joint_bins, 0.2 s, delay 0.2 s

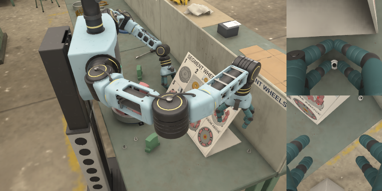R joints 99 54 -98 91 -85 90 -114, 516 -281 249, 0 0 -100, 87 -49 0, 69, tips 19 -42 131, 19 43 131, -19 42 131, -19 -43 131. L joints 25 69 -61 112 83 -42 42, 381 195 26, 13 -53 -84, -97 -24 0, 0, tips 19 5 131, 19 -8 131, -19 -11 131, -19 12 131. Torso joints 775. Base. Camera 175 -873 919, 3 76 -65, 99 -10 -7

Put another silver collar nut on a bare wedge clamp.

128 128 128 128 128 128 128 157 128 128 128 128 128 128 128 128 128 128 128 128 128 128 128 128 128 128 128 42 128 137 128 128 123 129 128 128 128 128 128 128 128 128 128 128
